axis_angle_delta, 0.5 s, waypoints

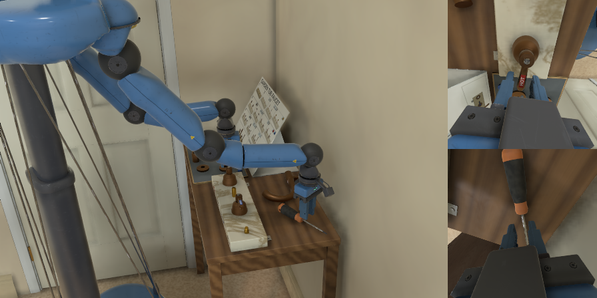R 533 -491 53, 0 4 -100, 99 12 0, 24. L 496 -115 103, 0 0 -100, -82 57 1, 32. Base. Camera -456 -1406 1009, 52 72 -47, 79 -61 -6

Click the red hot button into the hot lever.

right position: 0.0 0.0 0.0
left position: 0.1 -0.1 0.1; rotation: -0.52 -0.78 -0.35 0.1; gripper: 0.0
base: 0.0 0.0 0.0
